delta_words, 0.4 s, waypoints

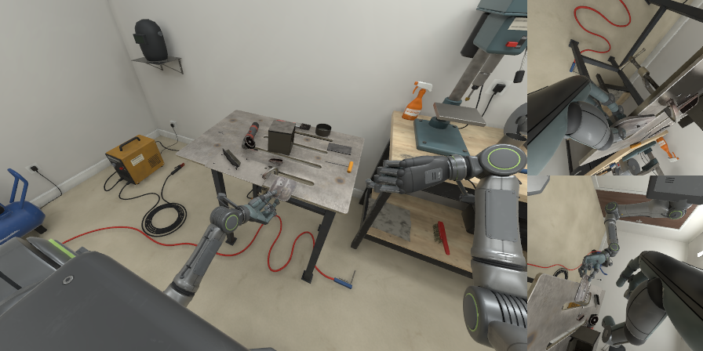R 342 417 452, -47 50 73, -84 0 -54, 39, tips 18 17 138, 18 94 139, 8 52 89, -11 48 79, -25 47 71. L 42 614 554, 76 -19 62, -13 -98 -14, 5, tips 19 -41 149, 32 -64 149, 1 -64 148, -11 -44 76, -25 -45 69. Head 26 42. Camera 1511, 0 67 74, 100 0 0

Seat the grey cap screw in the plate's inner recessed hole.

R right 0 close 1t500500500i500500500m500500500r500500500l500500501 L right 0 open 20t499508499i498488500m503486501r500498501l501499500
